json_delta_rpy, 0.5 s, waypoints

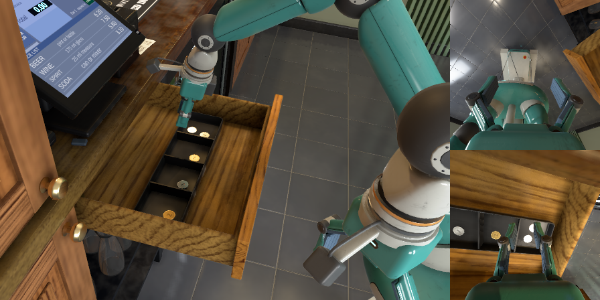R 358 -648 75, 11 -21 -97, -51 -85 13, 32. L 433 -73 244, 0 0 -100, 0 -100 0, 96. Camera 715 33 650, -44 -61 -66, -85 52 9

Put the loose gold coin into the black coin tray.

{"right": {"position": {"x": 90.5, "y": 52.2, "z": 5.4}, "rotation": {"roll": -15.9, "pitch": 5.8, "yaw": 26.6}}, "left": {"position": {"x": -0.3, "y": 0.1, "z": 0.1}}}
